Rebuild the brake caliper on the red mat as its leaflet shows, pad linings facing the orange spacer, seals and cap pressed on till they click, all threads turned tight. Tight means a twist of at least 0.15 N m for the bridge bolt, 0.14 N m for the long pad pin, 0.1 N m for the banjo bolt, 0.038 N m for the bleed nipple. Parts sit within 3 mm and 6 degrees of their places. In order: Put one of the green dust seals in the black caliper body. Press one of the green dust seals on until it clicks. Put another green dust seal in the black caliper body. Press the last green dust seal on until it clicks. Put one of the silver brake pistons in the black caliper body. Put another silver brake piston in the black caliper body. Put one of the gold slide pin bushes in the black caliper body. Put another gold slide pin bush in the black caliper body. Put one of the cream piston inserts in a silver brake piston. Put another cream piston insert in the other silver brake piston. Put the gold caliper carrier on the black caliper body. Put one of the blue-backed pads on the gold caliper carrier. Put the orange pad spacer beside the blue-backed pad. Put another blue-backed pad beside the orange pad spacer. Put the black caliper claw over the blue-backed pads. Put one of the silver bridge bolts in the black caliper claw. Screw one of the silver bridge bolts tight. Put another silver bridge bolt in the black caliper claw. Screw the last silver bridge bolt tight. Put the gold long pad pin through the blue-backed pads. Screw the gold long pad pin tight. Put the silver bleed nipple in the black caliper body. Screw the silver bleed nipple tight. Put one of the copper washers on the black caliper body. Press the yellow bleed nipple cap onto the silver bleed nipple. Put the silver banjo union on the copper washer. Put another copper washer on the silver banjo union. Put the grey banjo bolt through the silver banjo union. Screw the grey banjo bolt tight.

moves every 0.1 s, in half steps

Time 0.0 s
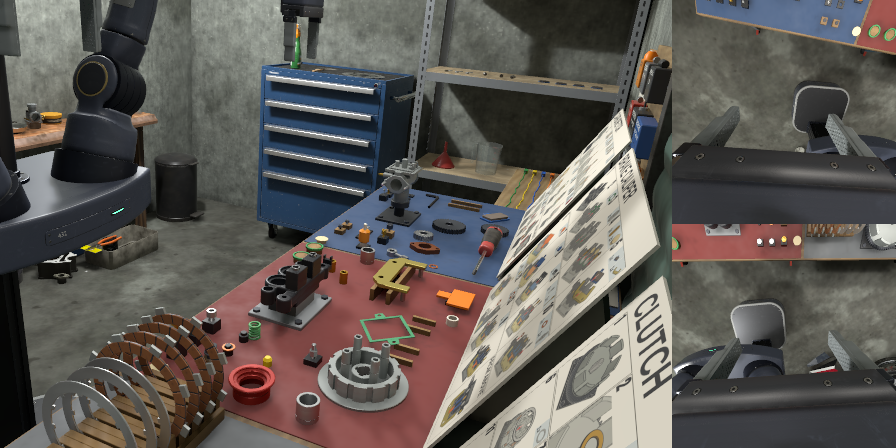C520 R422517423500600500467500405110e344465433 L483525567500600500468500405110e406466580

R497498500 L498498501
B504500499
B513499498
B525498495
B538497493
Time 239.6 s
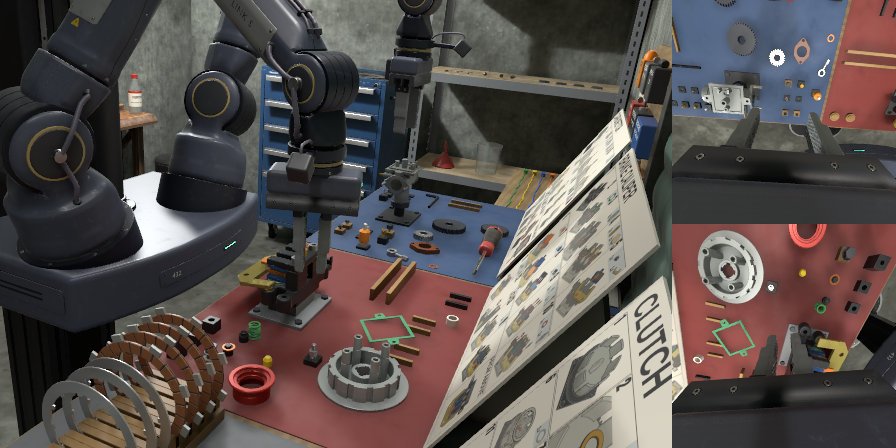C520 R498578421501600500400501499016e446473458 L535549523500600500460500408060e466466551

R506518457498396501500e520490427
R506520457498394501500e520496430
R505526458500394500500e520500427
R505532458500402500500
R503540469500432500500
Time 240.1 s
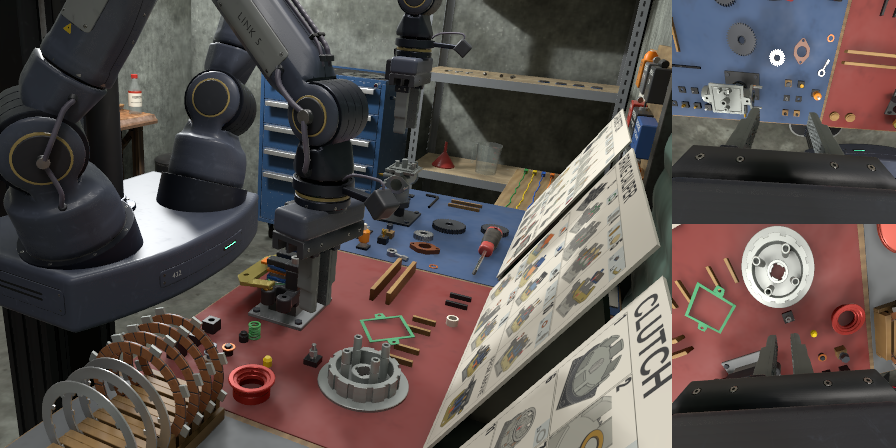C520 R500585409500600500445500417016e452472438 L535549523500600500460500408060e466465551

R501544484500462500500
R499528496499484498500
R497508500499496498500
hold
hold
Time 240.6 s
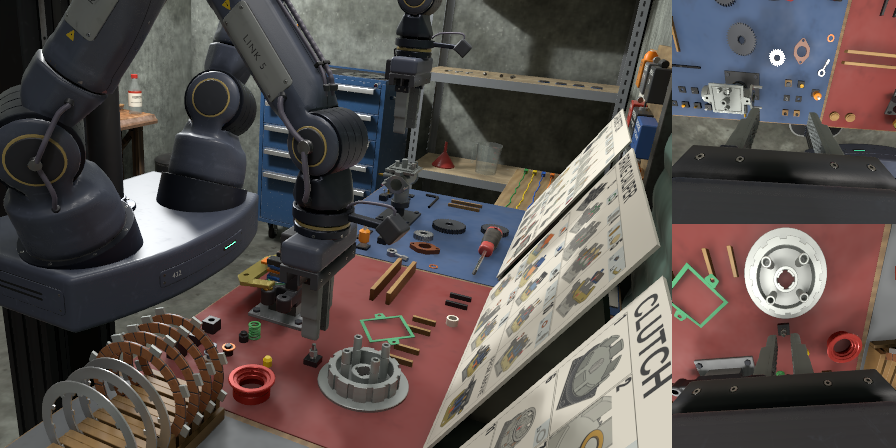C520 R500591407500600500460500408016e455474434 L535549523500600500460500408060e466465551

R497510500
R497522500
R497526500
R497524500
R497514500
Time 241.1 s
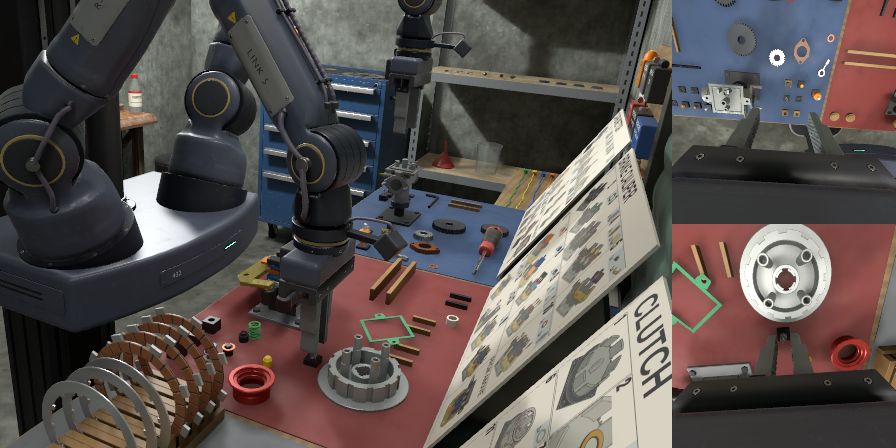C520 R500596407500600500460500408016e459476433 L535549523500600500460500408060e466465551

hold
hold
R497498500500500500484
hold
hold
hold
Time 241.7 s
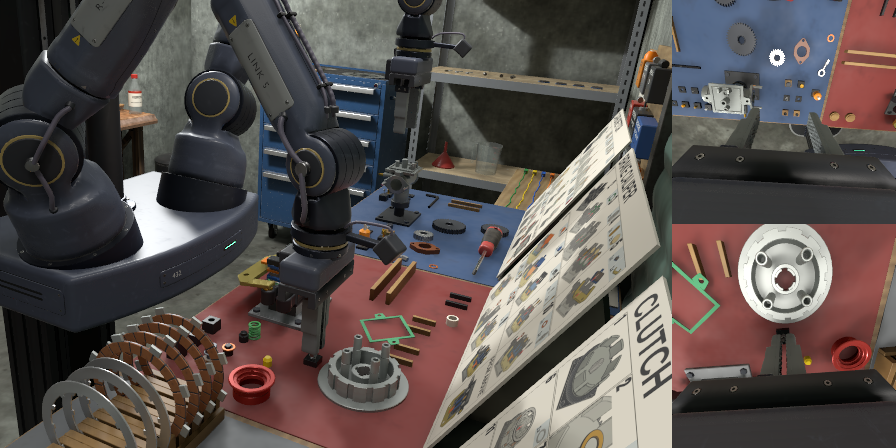C520 R500597407500600500460500408006e459477433 L535549523500600500460500408060e466465551

hold
hold
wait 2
R497470500
R498440501500496500500
R496422505500468500500
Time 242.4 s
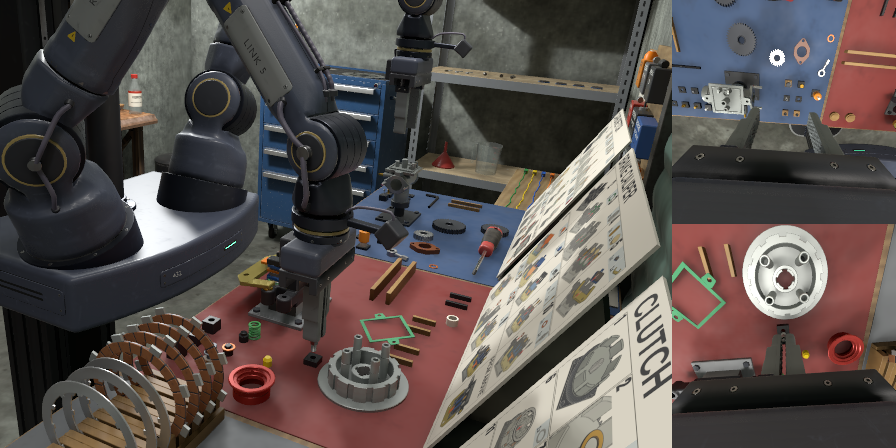C520 R500591407500600500461500408004e455474434 L535549523500600500460500408060e466465551

R492420510500436500500
R489440515500410500500e445472477
R487468519500394500500e462482473
R487486519498390501500
R487490519500388500500
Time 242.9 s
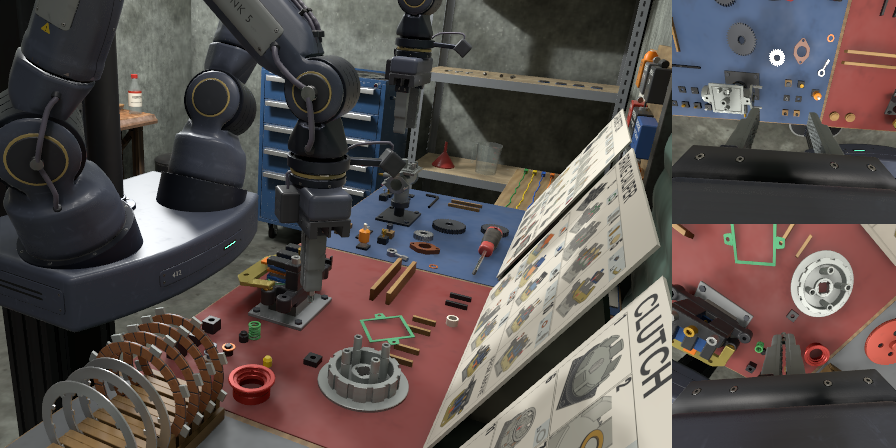C520 R498578412500600500542500409004e441467427 L535549523500600500460500408060e466465551

R487492519501388502500
R488492518500388500500
R487492519500388500500
R487492519500388500500e481498477
R487492519500388500500e485500481
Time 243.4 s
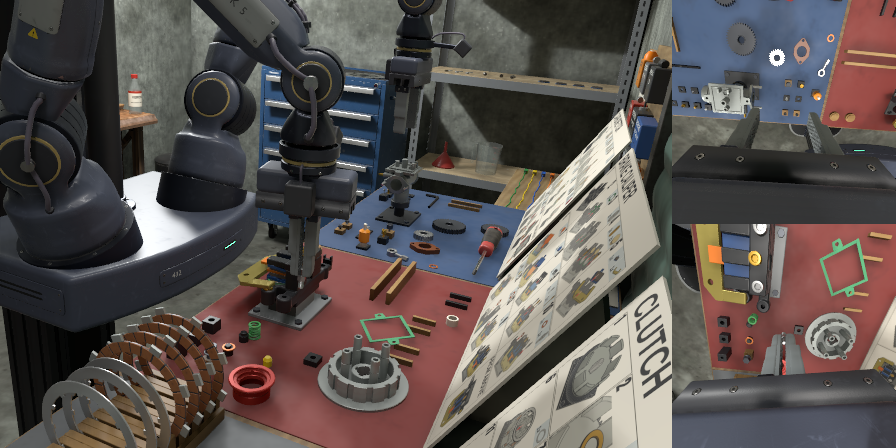C520 R495576417500600500600500491004e436466418 L535549523500600500460500408060e466465551

R487492519500388500500e485500479
R487492519500388500500e486500476
R487492519500388500500e487500478
R487492519500390500500e487502482
R487494519501386502500e490502482
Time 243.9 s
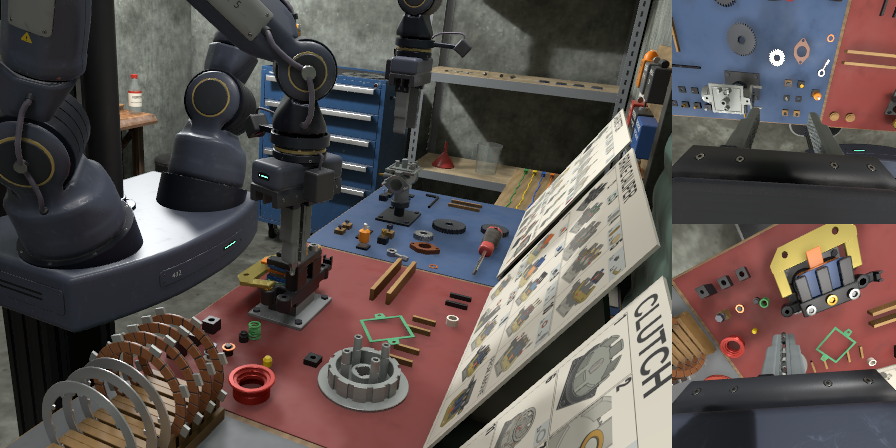C520 R492574422500600499557500582004e432466413 L535549523500600500460500408060e466465551

R487504519501388502500
R488520518502394499500
R490538514502424499500e524514478
R493548507500460500500e534520476
R497532502500486500500
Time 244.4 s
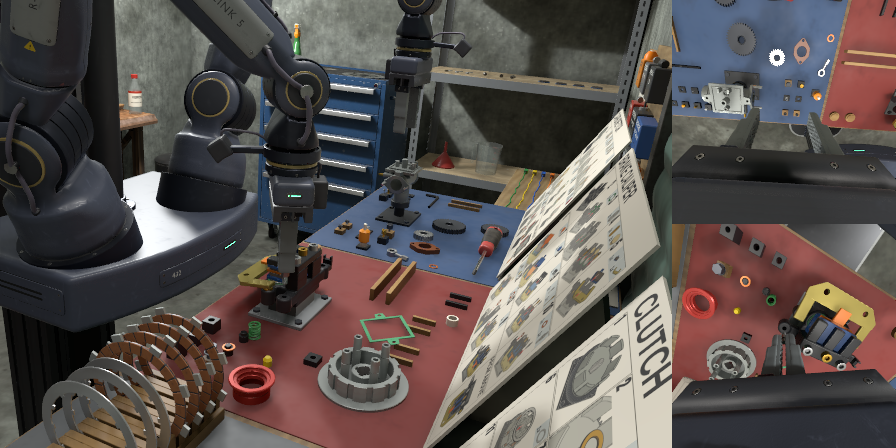C520 R489581426500600500483500599004e436469407 L535549523500600500460500408060e466465551

hold
hold
hold
R499500498
R499504498
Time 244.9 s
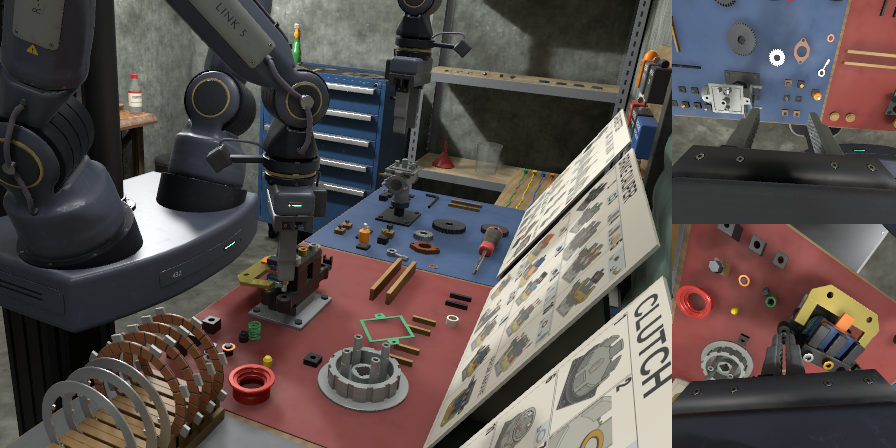C520 R489583426500600500482500598004e437469407 L535549523500600500460500408060e466466551

R497508500
R498510501e509506491
R498512501e509508489
R497512500e509506491
R497510500e508504494
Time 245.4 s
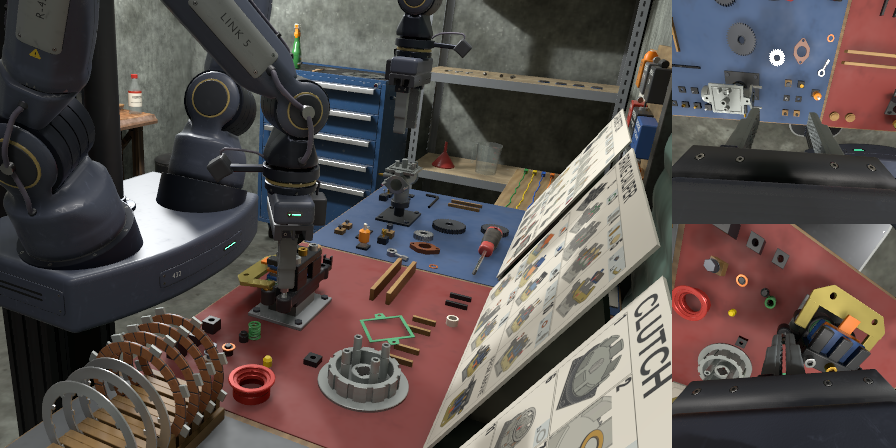C520 R489585426500600500482500598004e439471405 L535549523500600500460500408060e466466551

R497506500e507504495
hold
hold
hold
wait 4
R497498500499548498500
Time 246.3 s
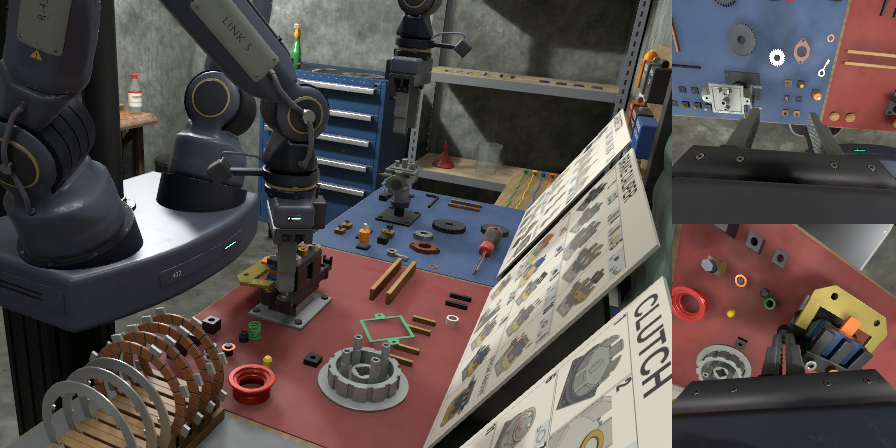C520 R489587426500600500486500599004e440471404 L535549523500600500460500408060e466466551

R497498500499598498500
R497500500500614500500
R497500500500618500500
R497500500500622500500e503488539
R497500500500620500500
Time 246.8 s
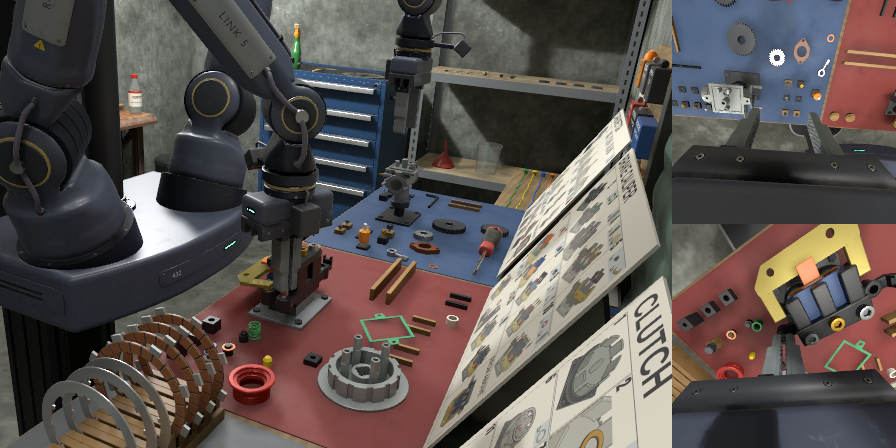C520 R489587426500600500582500557004e440469412 L535549523500600500460500408060e466465551

R497500500500618500500
R497500500500616500500
R497500500500618500500
R497500500500620500500e503494547
R498500501500620500500
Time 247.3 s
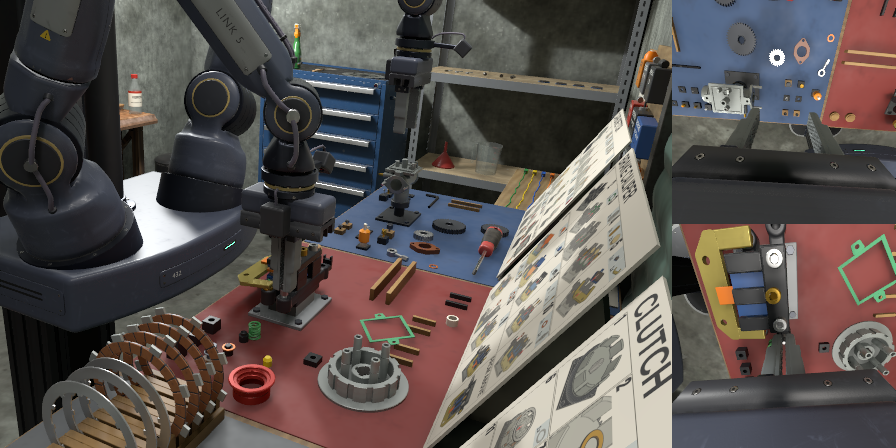C520 R489587426500600500588500452004e440467422 L535549523500600500460500408060e466466551

R498500501500618500500
R498500501500620500500
R497500500499622498500
R499500498499618498500e507502551
R499500498500618500500
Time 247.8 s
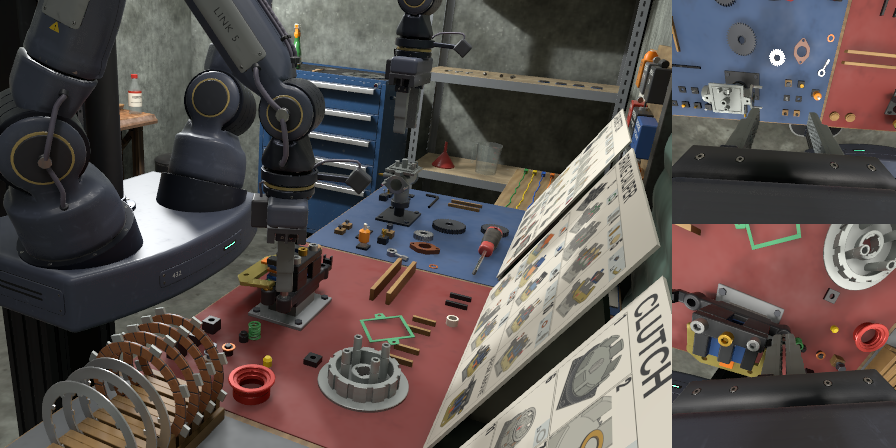C520 R489587426500600500494500400004e441466435 L535549523500600500460500408060e466466551

R499500498500620500500
R499500498499616498500e507510559
R499500498499618498500
R499500498499616498500
R499500498499588498500
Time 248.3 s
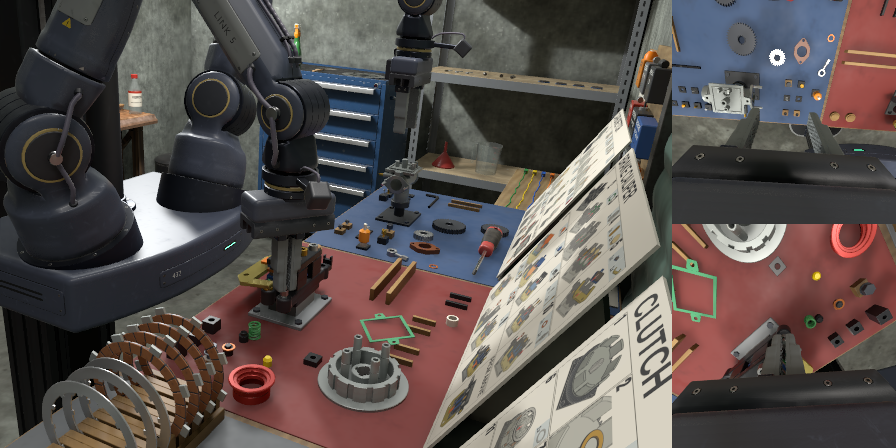C520 R489587426500600500410500457004e443469450 L535549523500600500460500408060e466466551

R499500498499556498500
R499500498500542500500e506508525
R499500498500538500500
R498500497499538498500
R498500497499544498500
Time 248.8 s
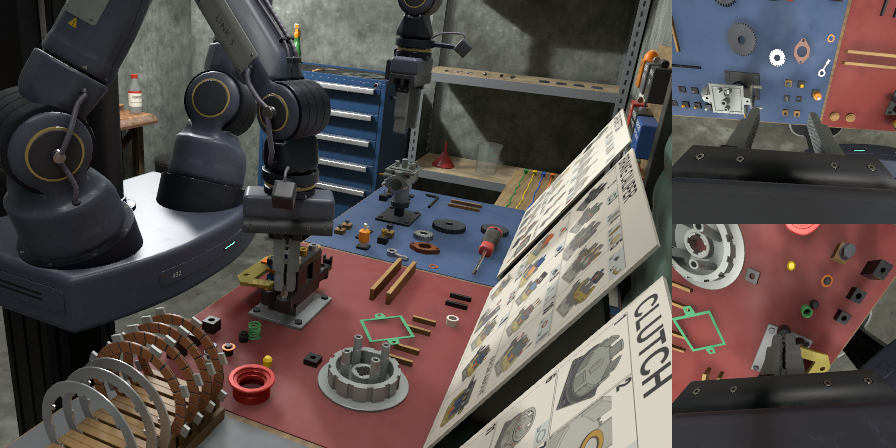C520 R489587426500600500400500496004e444472457 L535549523500600500460500408060e466466551

R498500497499572498500
R496500498500602500500e512530560
R496500498500618500500
R496500498499620498500
R496500498499620498500
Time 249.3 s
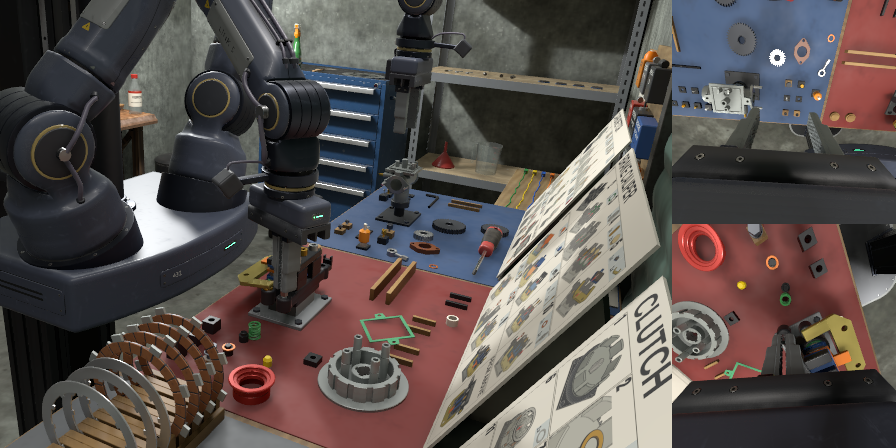C520 R489587426501600500441500581004e447479470 L535549523500600500460500408060e466466551

R496500498500620500500
R496500498500618500500e519552555
R496500498498612501500
R496500498498570501500
hold
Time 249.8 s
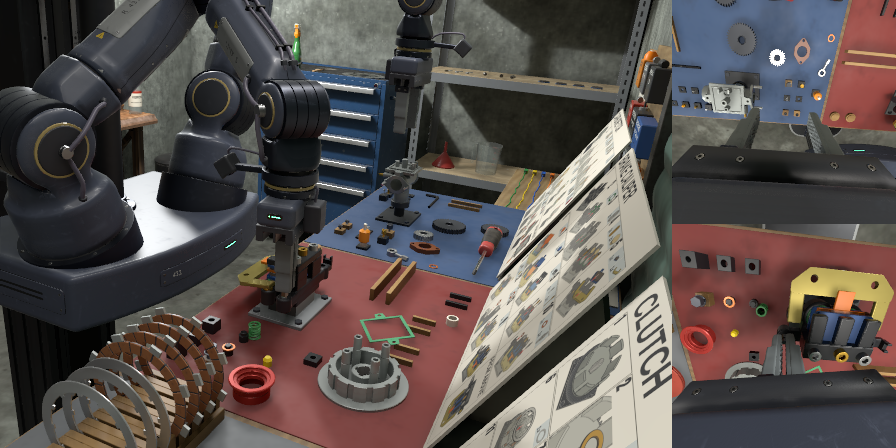C520 R490587426501600500524500597004e451490482 L535549523500600500460500408060e466465551

R496500498500504500500
hold
R496500498500500500510
R496500498500500500508
R496500498501492502500
R496500498500450503500
R497498500500406500500
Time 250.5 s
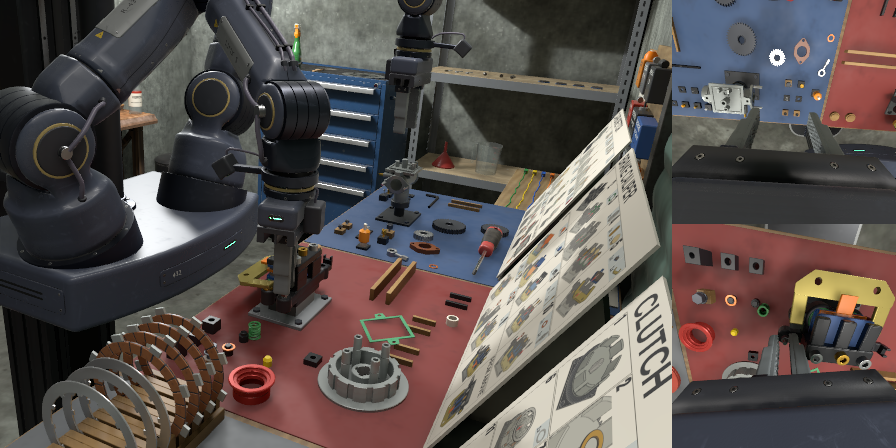C520 R489587426500600500518500598012e451488481 L535549523500600500460500408060e466465551

R498498501500384500500e485456457
R498498501500378500500
R498500501500378500500
R497500500500380500500
R496498498500382500500e487466443
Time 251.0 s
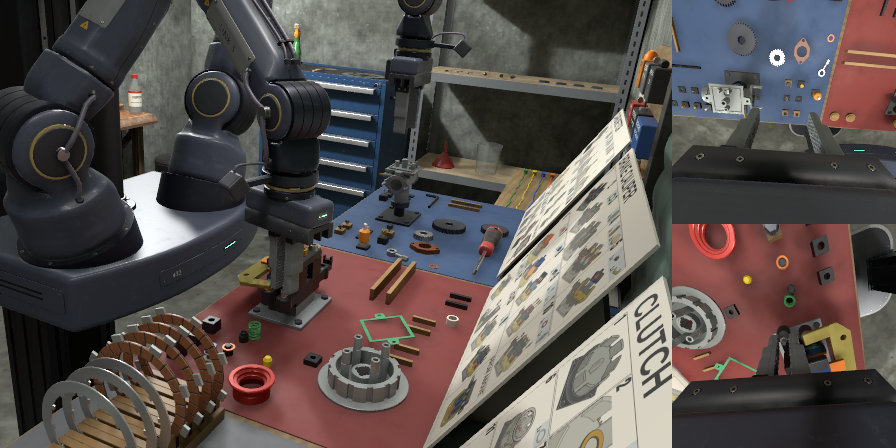C520 R489587426500600499415500553012e447476466 L535549523500600500460500408060e466465551

R497498500500380500500
R497498500500380500500
R499498498500380500500
R499498498501382502500e493482441
R499498498501380502500
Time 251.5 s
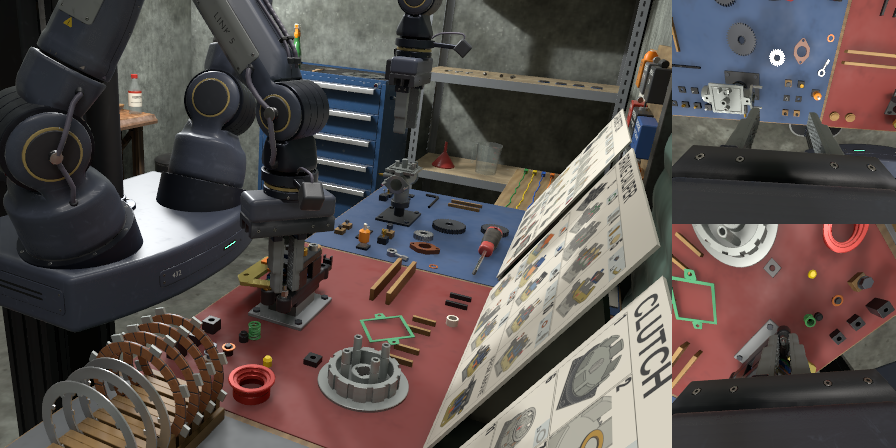C520 R489587426500600500415500447012e444469450 L535549523500600500460500408060e466465551

R497500500500380500500
R497500500500382500500
R497498500500382500500
R500498500500386500500e494496453
R497498500500416500500
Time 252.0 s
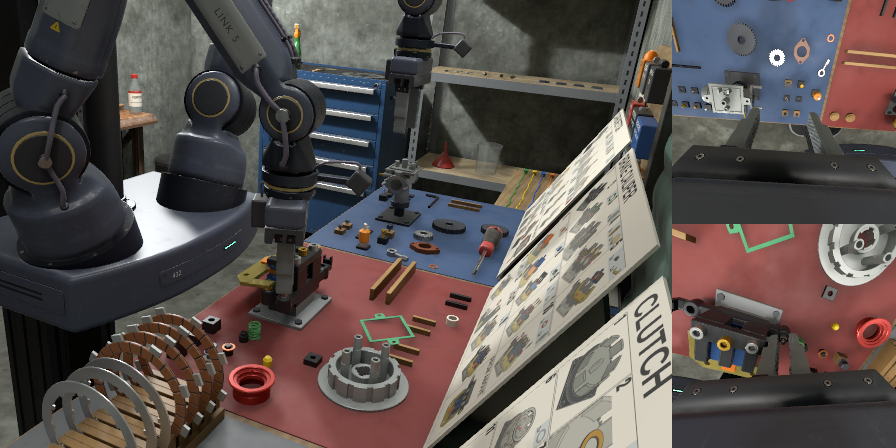C520 R489587426500600500509500400012e442467435 L535549523500600500460500408060e466466551

R497498500500442500500
R497500500500458500500
R498500501500462500500
R498498501500462500500
R497498500500456500500
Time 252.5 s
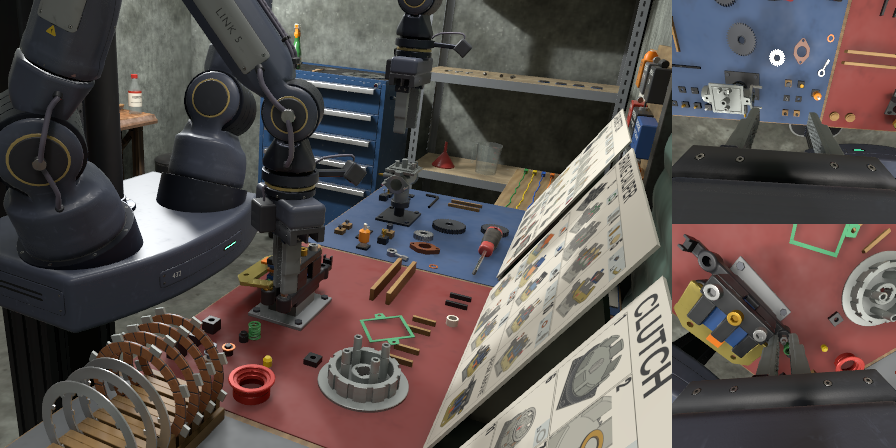C520 R489587426500600500549500413012e441466429 L535549523500600500460500408060e466466551

R497500500500428500500
R497500500500400500500e499502467
R497498500500386500500
R497498500500382500500
R497500500500380500500
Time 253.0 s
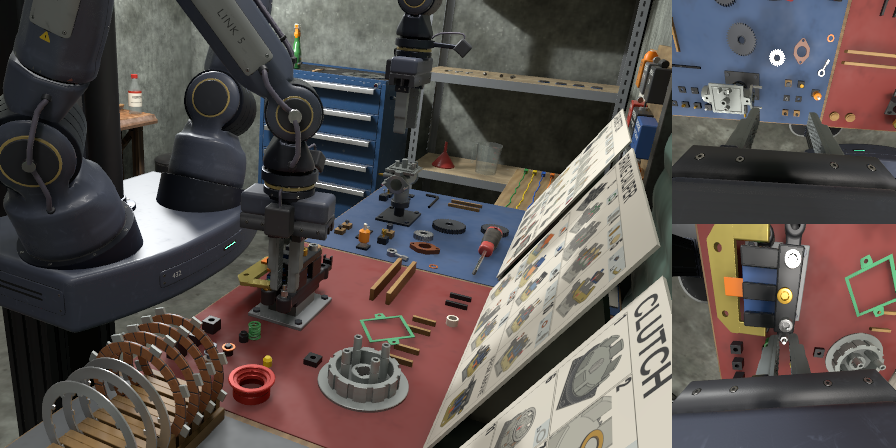C520 R489587426500600500599500488012e440467420 L535549523500600500460500408060e466466551

R497500500500380500500
R498498501500382500500e500506468
R498498501500382500500
R500500500500382500500
R499500498500380500500
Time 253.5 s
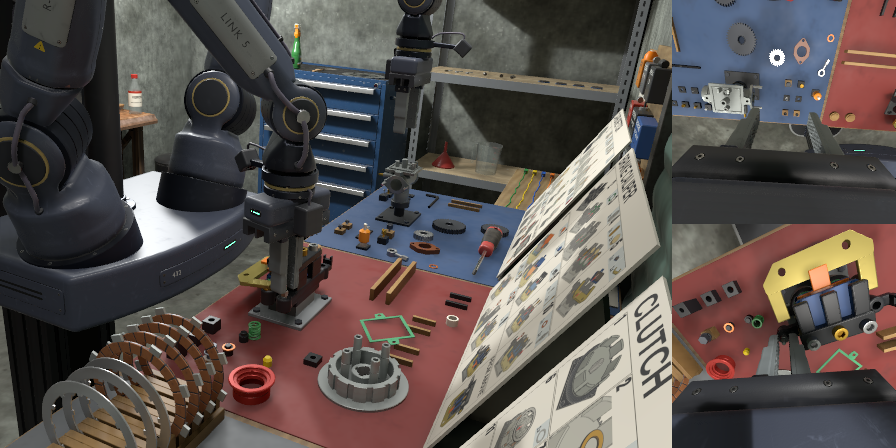C520 R489587426500600500555500584012e440469410 L535549523500600500460500408060e466465551

R497498500500378500500
R497498500500388500488
R497500500500430500500
R498500501500474500500
hold
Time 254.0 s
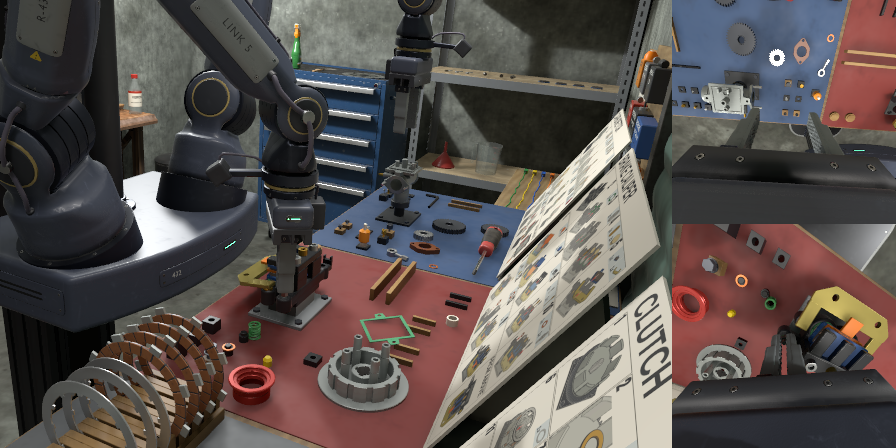C520 R489587426500600500480500598005e440472403 L535549523500600500460500408060e466465551

hold
hold
R497498500500510500500
R497498500500550500500
R497498500500594500500
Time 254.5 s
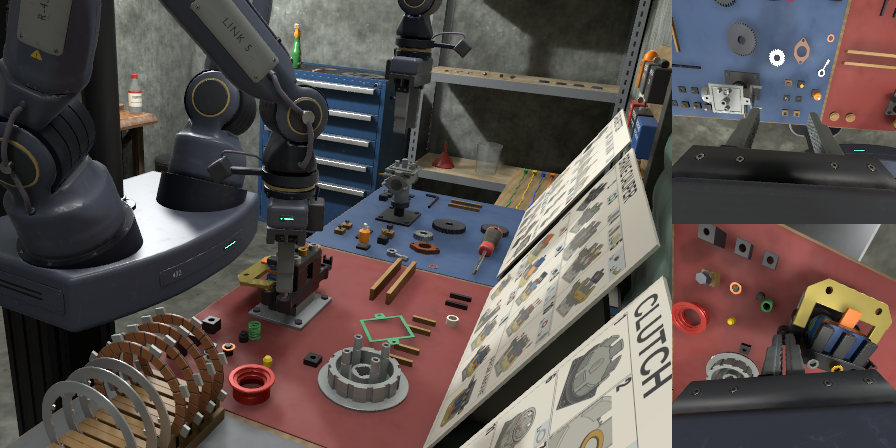C520 R489587426500600500505500600004e440471404 L535549523500600500460500408060e466465551

R497498500500616500500
R497498500500620500500
R497498500500620500500e502490538
R497498500500618500500
R497498500500620500500
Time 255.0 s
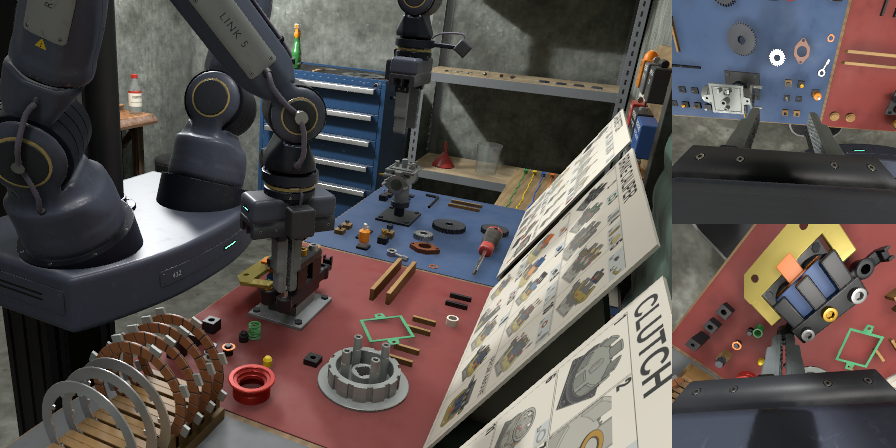C520 R489587426500600500593500538004e440469413 L535549523500600500460500408060e466465551

R497498500500618500500
R497498500500618500500
R497498500500614500500e504494544
R497498500498586501500
R497498500498558501500
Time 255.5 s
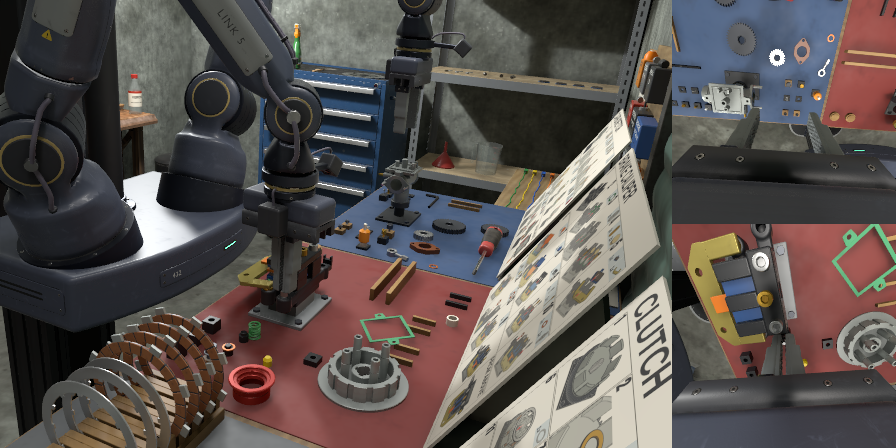C520 R489587426500600500585500447004e441467423 L535549523500600500460500408060e466465551

R497498500500542500500
R497498500500538500500
R497498500500540500500
R497498500500544500500
R497500500500572500500
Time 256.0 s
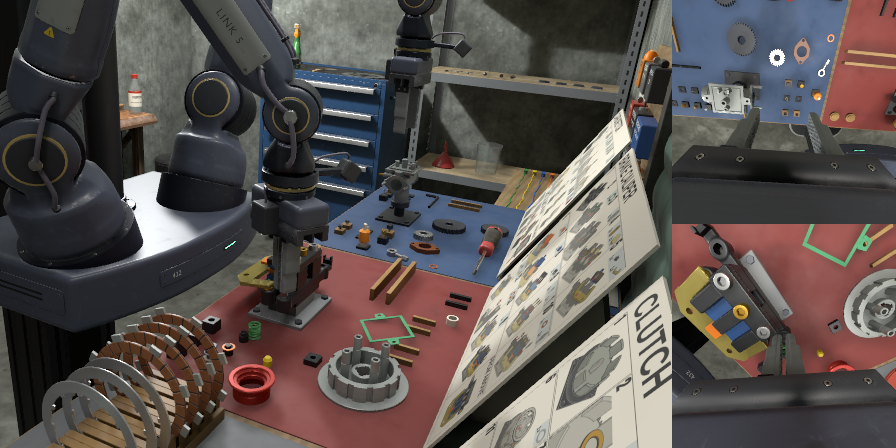C520 R489587426500600500556500417004e441466426 L535549523500600500460500408060e466465551

R497500500500602500500
R497500500500616500500
R497500500500620500500e506504557
R497500500500618500500
R497500500498620501500
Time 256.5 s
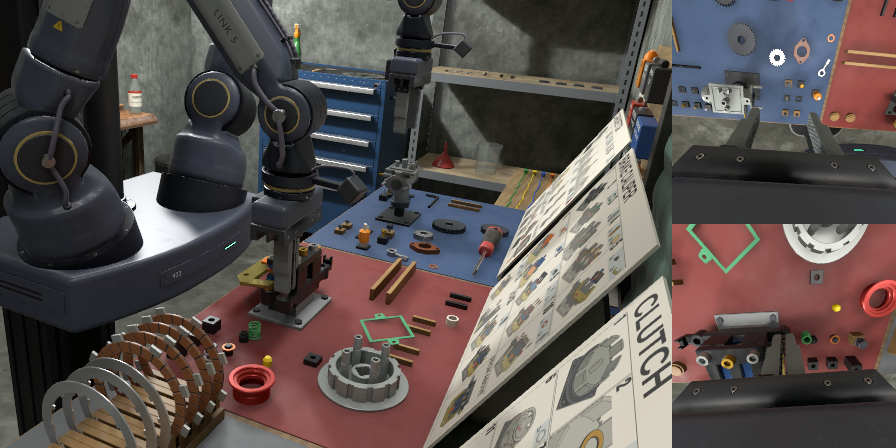C520 R489587426500600500463500407004e442467439 L535550523500600500460500408060e466466551

R497500500500620500500
R497500500500622500500
R497500500500622500500
R497500500500620500500e514522569
R497500500500618500500
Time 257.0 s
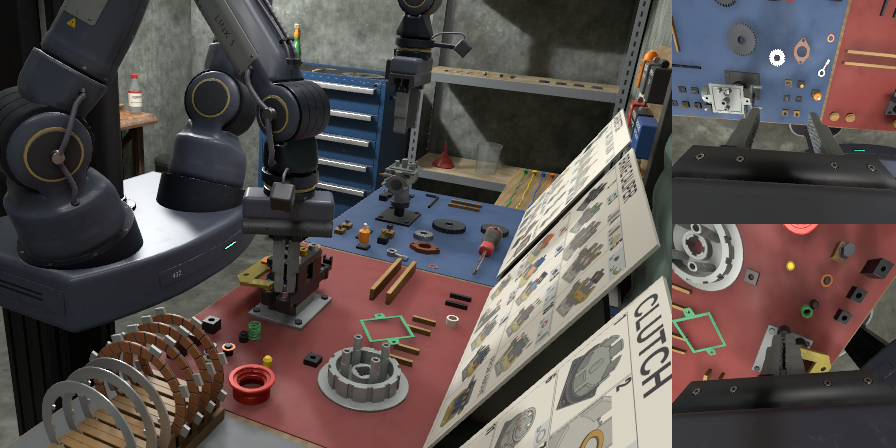C520 R489587426500600500400500505004e444471455 L535549523500600500460500408060e466466551

R497500500498620501500
R497500500498618501500
R497500500499620498500
R497500500499620498500
R497500500500620500500
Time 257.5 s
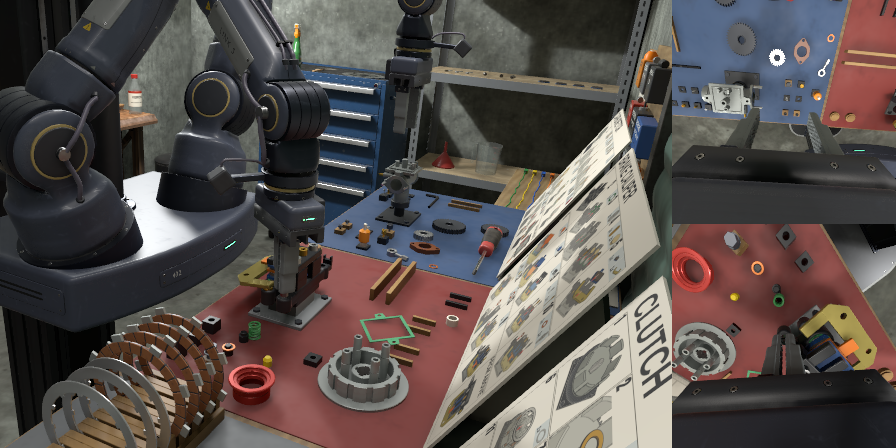C520 R489587426500600500460500592004e448480471 L535549523500600500460500408060e466465551

R497500500500620500500e517550559
R497500500498612501500
R497500500498570501500
R497500500500526500500
hold
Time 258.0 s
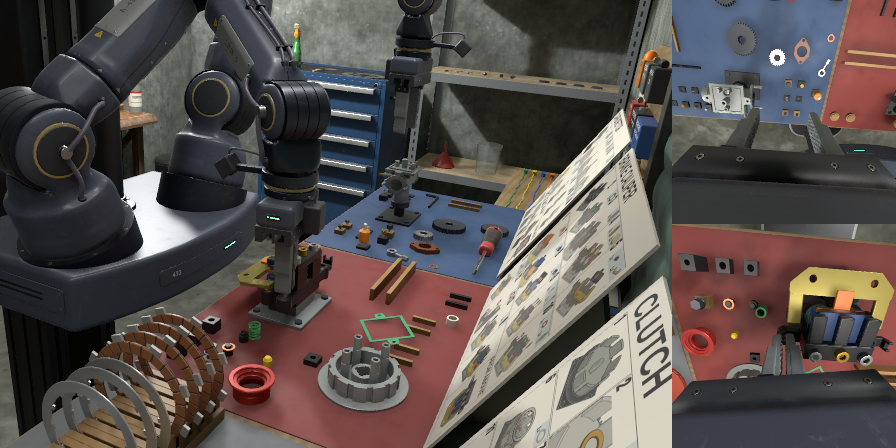C520 R489587426500600500524500597004e451489481 L535549523500600500460500408060e466465551

hold
R497500500500500500510
R497500500500500500508
hold
hold
R498498497500474500500
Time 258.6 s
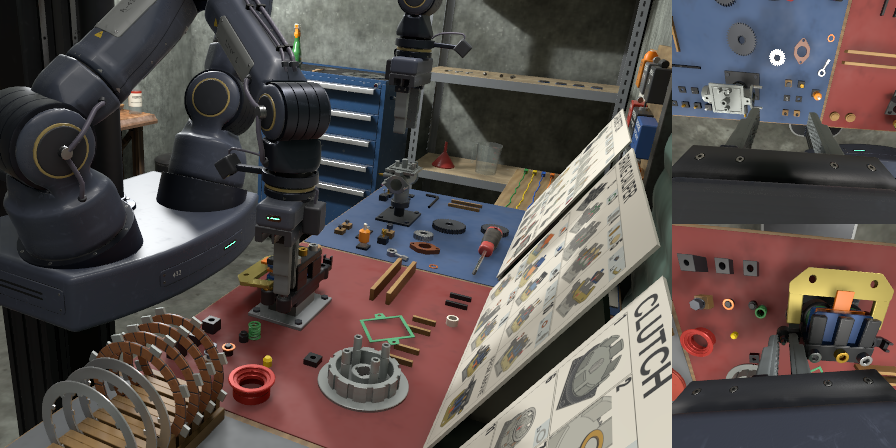C520 R489587426500600500524500597012e451488481 L535549523500600500460500408060e466465551

R498498497500426500500
R497498500500394500500
R497498500500384500500e486460451
R497500500500382500500
R499500498500382500500
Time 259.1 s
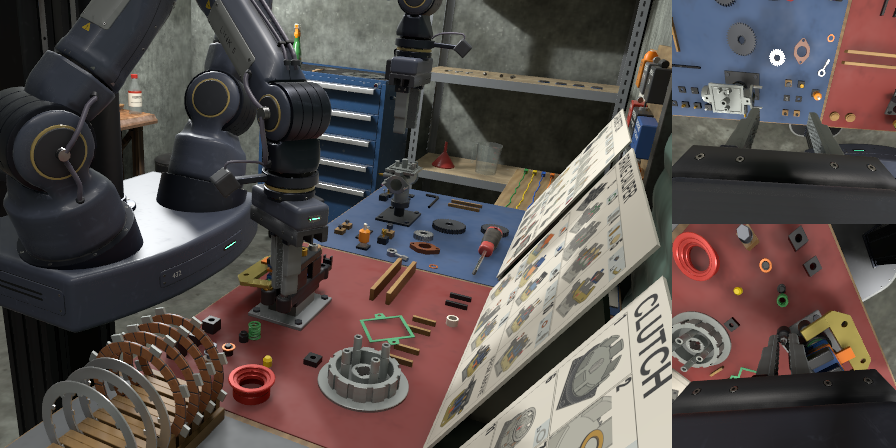C520 R489587426500600500430500572012e447479470 L535549523500600500460500408060e466466551

R499498498500380500500
R497498500500384500500e489470442
R497498500500384500500
R497498500500384500500
R497498500501384502500
